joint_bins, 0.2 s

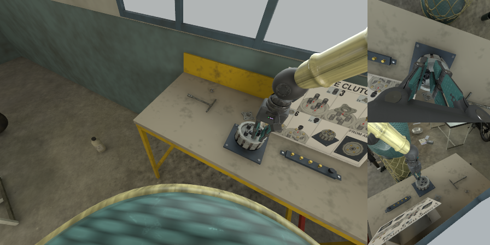R joints 154 23 12 135 -52 -34 70, 521 -223 141, 0 0 -100, 37 93 0, 16. Torso joints 644. Base. Camera 126 11 637, 63 10 -77, 15 -99 0

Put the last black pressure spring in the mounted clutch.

126 126 127 128 127 131 129 18 128 128 128 128
